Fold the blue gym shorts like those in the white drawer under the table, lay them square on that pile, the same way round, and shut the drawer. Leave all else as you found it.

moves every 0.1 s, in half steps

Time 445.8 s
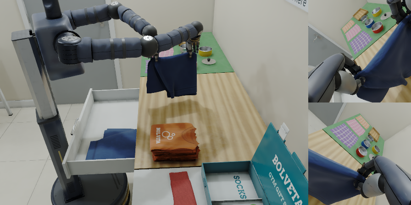C533 R541658607507600503491498600004t517540623i522560625m503559625r487555623l472556609e483612531 L492657596500600502491502400003t517457622i519438626m504440625r487445622l472444609e439595630

hold
hold
hold
hold
hold
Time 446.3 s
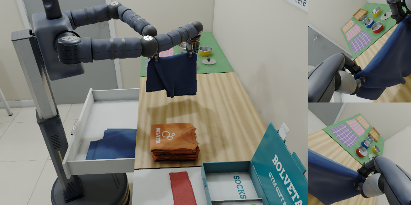C533 R541658607507600503491498600004t517540623i522560625m503559625r487555623l472556609e483612531 L492657596500600502491502400003t517457622i519438626m504440625r487445622l472444609e439595630

hold
hold
hold
hold
hold
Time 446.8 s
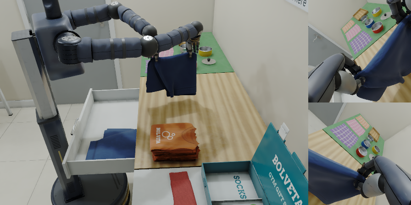C533 R541658607507600503491498600004t517540623i522560625m503559625r487555623l472556609e483611531 L492657596500600502491502400003t517457622i519438626m504440625r487445622l472444609e439595630

hold
hold
hold
hold
hold
